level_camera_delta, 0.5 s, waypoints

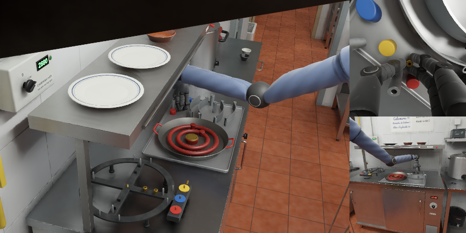R 84 1044 1850, 0 100 -1, 45 -1 -89, 3, tips 0 -14 176, 15 13 178, -15 9 178. Base. Camera 1070, 3 51 86, 100 -5 0

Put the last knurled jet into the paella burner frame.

R498456500510495528497t500506498i500495499m500499499 B500500500
